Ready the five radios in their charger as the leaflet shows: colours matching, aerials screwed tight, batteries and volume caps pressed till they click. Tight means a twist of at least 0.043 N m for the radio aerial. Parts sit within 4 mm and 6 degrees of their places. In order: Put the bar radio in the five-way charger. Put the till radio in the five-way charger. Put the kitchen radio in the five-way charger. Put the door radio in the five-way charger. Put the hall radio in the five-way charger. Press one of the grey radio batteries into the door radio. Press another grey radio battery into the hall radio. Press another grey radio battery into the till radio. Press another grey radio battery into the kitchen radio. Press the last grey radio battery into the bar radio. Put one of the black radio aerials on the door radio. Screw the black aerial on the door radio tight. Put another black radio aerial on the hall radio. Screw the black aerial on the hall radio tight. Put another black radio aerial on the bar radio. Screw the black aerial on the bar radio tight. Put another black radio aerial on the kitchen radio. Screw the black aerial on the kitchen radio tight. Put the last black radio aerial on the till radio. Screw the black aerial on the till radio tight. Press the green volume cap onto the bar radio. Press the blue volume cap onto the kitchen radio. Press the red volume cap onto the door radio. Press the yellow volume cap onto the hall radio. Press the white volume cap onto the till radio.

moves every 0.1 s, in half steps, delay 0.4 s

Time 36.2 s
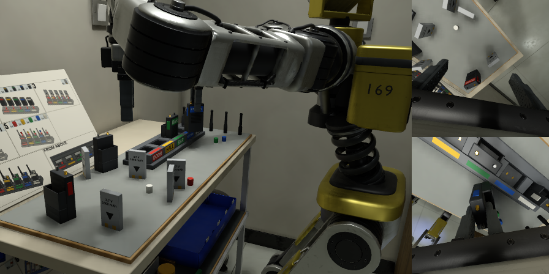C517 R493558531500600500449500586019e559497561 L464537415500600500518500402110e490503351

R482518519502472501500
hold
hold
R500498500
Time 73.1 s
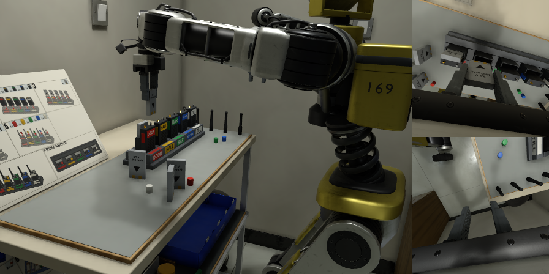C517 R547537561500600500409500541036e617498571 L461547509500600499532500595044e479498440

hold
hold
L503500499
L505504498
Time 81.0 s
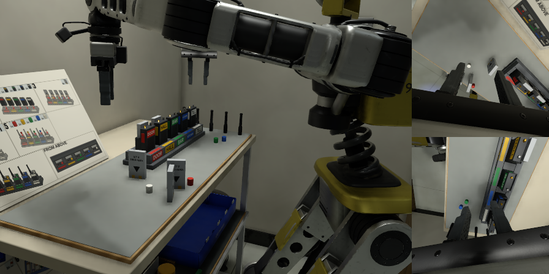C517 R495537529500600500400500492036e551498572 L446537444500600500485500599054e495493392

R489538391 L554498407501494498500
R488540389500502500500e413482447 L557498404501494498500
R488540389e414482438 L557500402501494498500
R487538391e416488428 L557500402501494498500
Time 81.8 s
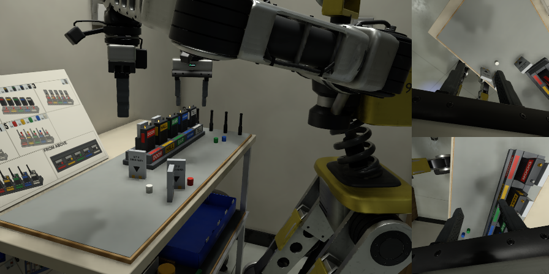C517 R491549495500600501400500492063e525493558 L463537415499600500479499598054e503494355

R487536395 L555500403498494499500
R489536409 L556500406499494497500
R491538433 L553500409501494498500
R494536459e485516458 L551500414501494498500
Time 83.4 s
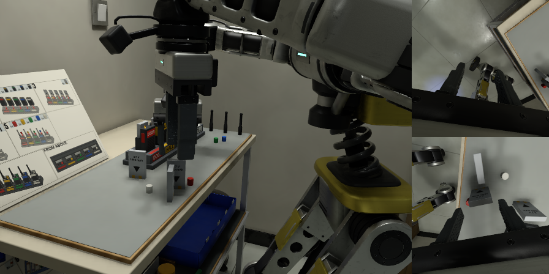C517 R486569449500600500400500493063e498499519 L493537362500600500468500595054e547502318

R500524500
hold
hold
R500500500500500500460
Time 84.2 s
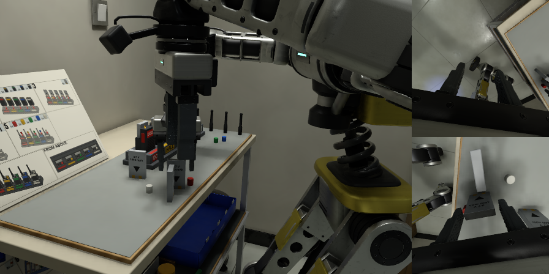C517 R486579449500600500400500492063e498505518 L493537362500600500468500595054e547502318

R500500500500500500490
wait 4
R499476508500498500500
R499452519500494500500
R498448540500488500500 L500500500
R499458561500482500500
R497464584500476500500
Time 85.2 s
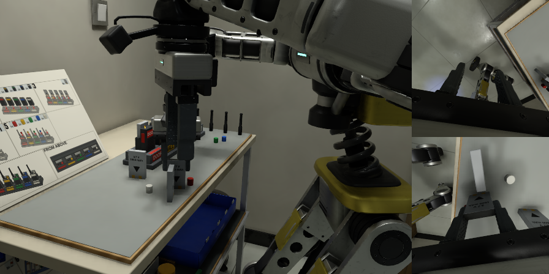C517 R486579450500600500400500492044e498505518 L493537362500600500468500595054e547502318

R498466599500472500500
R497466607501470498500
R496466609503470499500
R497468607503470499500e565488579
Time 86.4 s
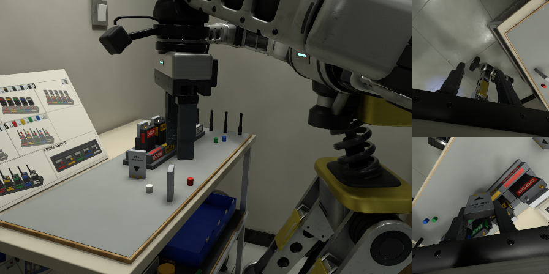C517 R484554506500600500419500441044e528496561 L493537362500600500468500595054e547502318

R495482611502468501500
R495492613502468501500
R495498611500468500500
R496500603500472500500
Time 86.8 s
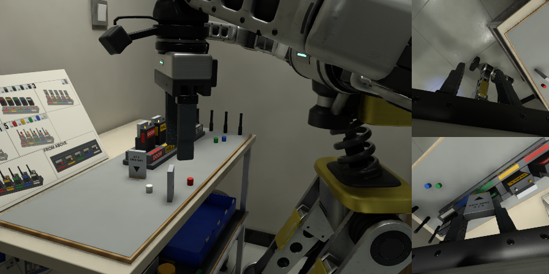C517 R484547530500600500435500424044e542499569 L493537362500600500468500595054e547502318

R497504589503474499500
R497518565503480499500
R498532540502488501500
R499542521e508502501
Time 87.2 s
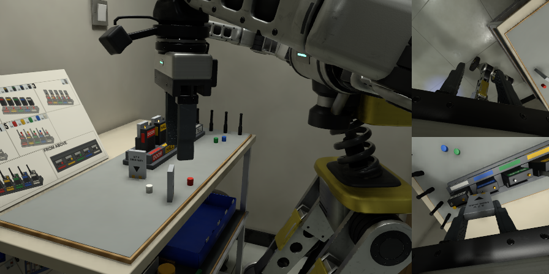C517 R483546554500600499454499411044e551502572 L493537362500600500468500595054e547502318

R499544508e502502501
R498528499e500502500
R501512498
hold
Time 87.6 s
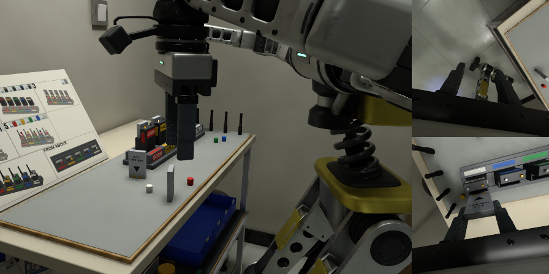C517 R483550566500600500465500406044e554503573 L493537362500600500468500595054e547502318

hold
hold
R503502499
R505506498
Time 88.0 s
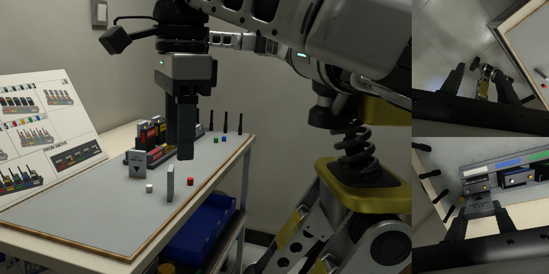C517 R483556567500600500465500406044e554503573 L493537362500600500468500595054e547502318

R507508498500498500500
R504510500
R502510501
R502510501
R500512500
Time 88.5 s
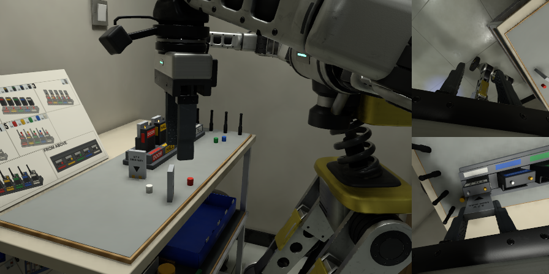C517 R484557566500600500466500406044e555504573 L493537362500600500468500595054e547502318

R500512500
R500510500
R500510500
R500512500
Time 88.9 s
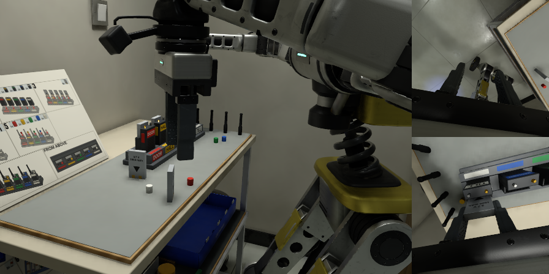C517 R484559567500600500466500406044e556504573 L493537362500600500468500595054e547502318

R500512500
R500512500
R500512500
R500514500
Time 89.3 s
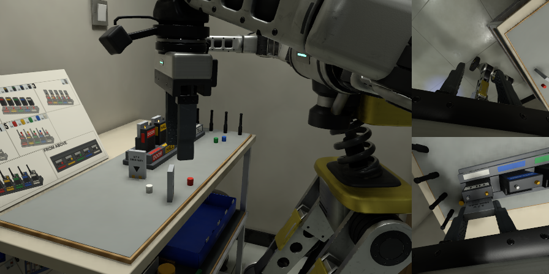C517 R484561567500600500466500406044e556505573 L493537362500600500468500595054e547502318

R500516500
R500514500
R500516500
R498520499
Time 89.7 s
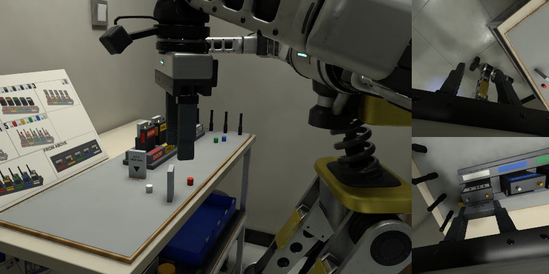C517 R484563566500600500466500406044e556505573 L493537362500600500468500595054e547502318

R500524500
R500526500
R500520500
R500518500
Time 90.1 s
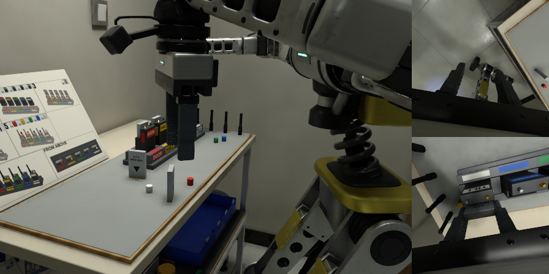C517 R484565566500600501466500406044e556505573 L494537361500600500468500595054e547502318

R500520500
R500518500
hold
R500516500
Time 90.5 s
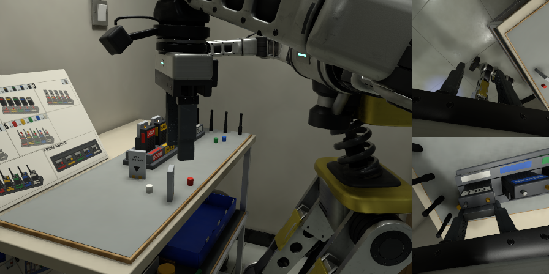C517 R484568566500600500466500406044e555506573 L494537362500600500468500595054e547502318

R500512500
R500506500
R500502500
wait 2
R498502499500500500510
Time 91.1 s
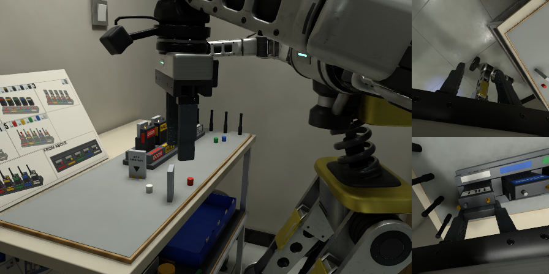C517 R484568566500600500466500406044e555506573 L494537361500600500468500595054e547502318

hold
hold
hold
hold
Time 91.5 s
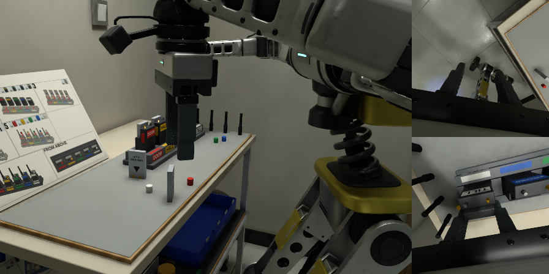C517 R484568566500600500466500406044e555506573 L493537362500600500468500595054e547502318

hold
R500472500500500500509
R500446500
R501440492
R501452481
R500472460500498500500
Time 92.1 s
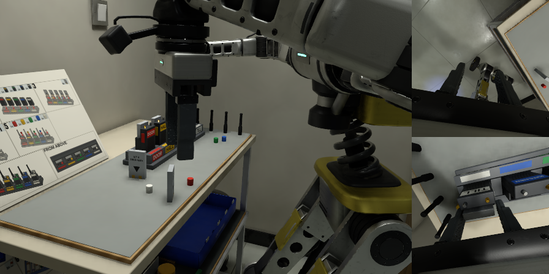C517 R484566566500600500466500406059e555505573 L493537362500600500468500595054e547502318

R500490436500494500500
R498502412500492500500
R498506395498492499500e467488490
R500510389498492499500e460484487
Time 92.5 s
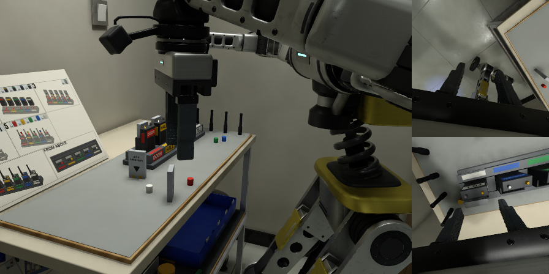C517 R484556562500600500467500406063e555504573 L493537362500600500468500595054e547502318

R501508387500492500500
R501508387500492500500
R499508387498492499500
R499510387498492499500
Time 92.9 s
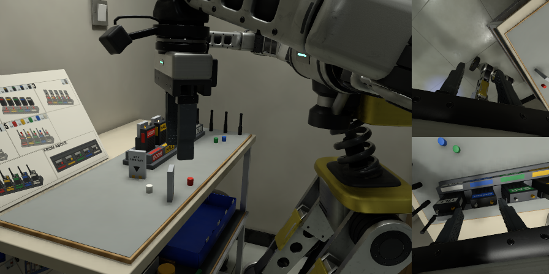C517 R484556544500600500471500404063e551503572 L493537362500600500468500595054e547502318

R499510387500492500500e428484459
R499510387500492500500e426484452
R499508387498492499500e425488443
R502508386498490499500e427490437
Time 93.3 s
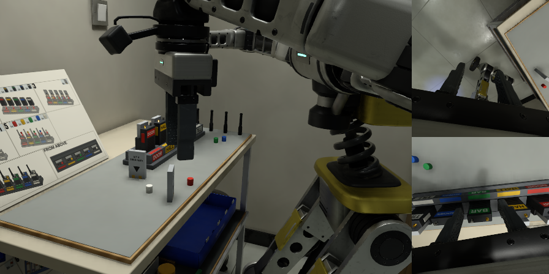C517 R483558519500600500477500403063e539500568 L493537362500600500468500595054e547502318

R501508387500490500500
R499510387499492502500
R499510387497492501500
R499510387498492499500
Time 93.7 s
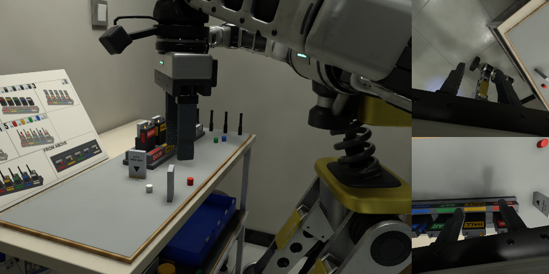C517 R483560492501600500484501401063e519497553 L493537362500600500468500595054e547502318

R499508387500492500500
R501508387499492502500e458502399
R500508389497492501500e468500401
R499510397498492499500
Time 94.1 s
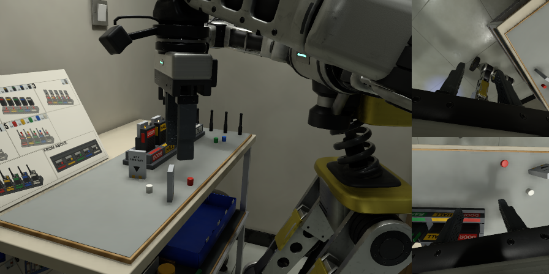C517 R483563467500600500490500400063e505497535 L493537362500600500468500595054e547502318

R498512412500492500500
R499518438
R500524464499498502500
R499518485
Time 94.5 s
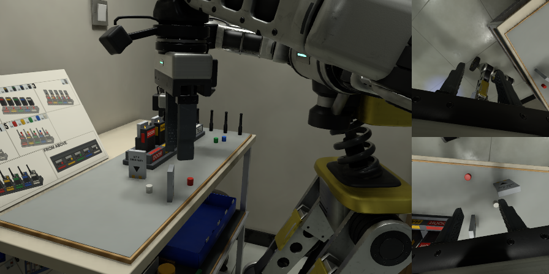C517 R483564446500600500495500400063e498498518 L493537362500600500468500595054e547502318

hold
hold
R500500500
R500504500498498499500
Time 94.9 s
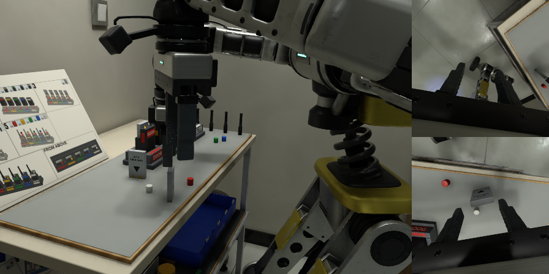C517 R483568434500600501499501400063e496500504 L493537362500600500468500595054e547502318

R498524499498496499500
R496546499500496500500
R496550499
R501540498500498500500
R500522500
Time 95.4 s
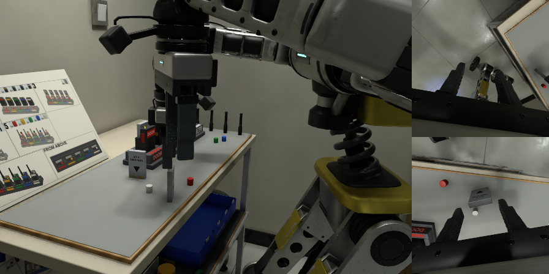C517 R483569434500600500499500400063e496501504 L493537362500600500468500595054e547502318

R500508500
hold
R500500500500500500460
R500500500500500500460
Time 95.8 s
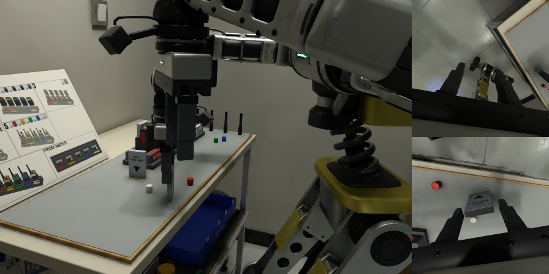C517 R482578434500600500501500400063e496506503 L493537362500600500468500595054e547502318

R500500500500500500460
R500500500500500500490
R500500500500500500490
R500500500500500500490
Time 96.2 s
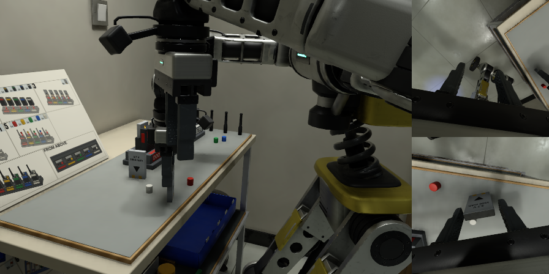C517 R482579434500600500502500400049e496507503 L493537362500600500468500595054e547502318

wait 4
R499482521500502500500
R498466546500504500500
R494460574500506500500
R493462593500508500500
R493462606500510500500
R493464611501510498500
